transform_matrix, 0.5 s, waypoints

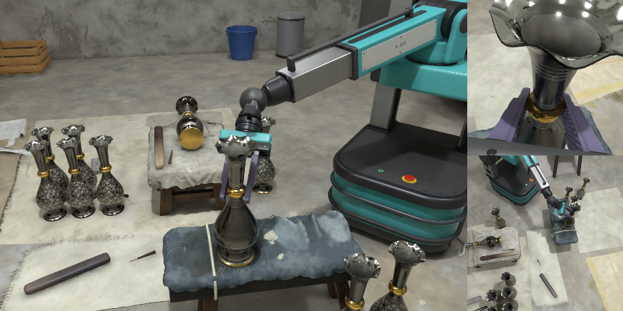R 870 -208 470, 74 32 -59, 39 -92 0, 47. Camera 1515 261 1023, -71 -52 -48, -59 81 0
matrix: 0.548 0.391 0.740 0.870 0.230 -0.920 0.316 -0.208 0.804 -0.003 -0.594 0.470; gripper: 0.047

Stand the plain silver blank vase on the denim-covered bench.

matrix: 0.549 0.378 0.745 0.870 0.222 -0.926 0.306 -0.207 0.806 -0.002 -0.592 0.470; gripper: 0.087
